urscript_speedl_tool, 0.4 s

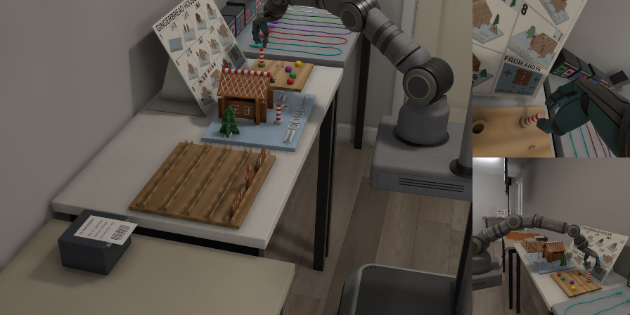R 66 797 2094, 0 100 -1, -50 1 87, 25, tips 13 21 104, 18 58 105, 3 58 105. Base. Camera 1734, -1 51 86, 100 2 0

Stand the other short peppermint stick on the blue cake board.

speedl(in_tool([0.000, -0.002, 0.064, 0.00, 0.00, 0.00]), a=5)
rq_move(200)
set_thumb([0.001, 0.017, -0.003])
set_index([0.000, -0.011, -0.002])
set_middle([0.000, -0.003, 0.000])
set_base([0.000, 0.000, 0.000])
